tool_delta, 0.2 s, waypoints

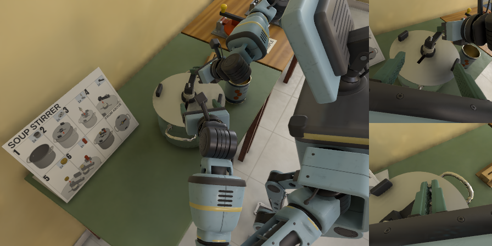R 38 674 739, -58 57 59, 71 0 70, 6. L 43 604 510, -16 42 89, 98 0 18, 86. Base. Camera 906, 0 80 59, 100 0 0

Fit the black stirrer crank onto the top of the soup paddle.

R497500502500500500494 L500500500501500500500 B500500500
